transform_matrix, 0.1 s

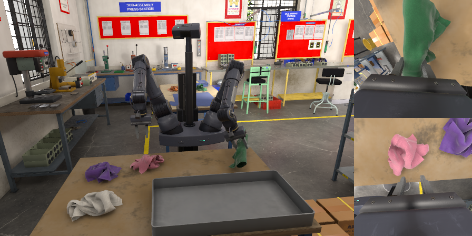R 378 -322 166, 0 0 -100, 1 -100 0, 40. L 457 229 95, 0 46 -89, -42 -81 -41, 46. Base. Camera 1583 -213 665, -95 7 -32, 8 100 -3
right matrix: 1.000 0.008 0.004 0.378 0.008 -1.000 0.003 -0.322 0.004 -0.003 -1.000 0.166; gripper: 0.040
left matrix: 0.907 -0.421 -0.004 0.457 -0.373 -0.807 0.457 0.229 -0.196 -0.413 -0.889 0.095; gripper: 0.046
base: 0.000 0.000 0.000

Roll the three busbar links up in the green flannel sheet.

right matrix: 1.000 0.008 0.006 0.378 0.008 -1.000 0.002 -0.322 0.006 -0.002 -1.000 0.166
left matrix: 0.943 -0.332 0.006 0.457 -0.281 -0.787 0.550 0.248 -0.178 -0.520 -0.835 0.096; gripper: 0.037
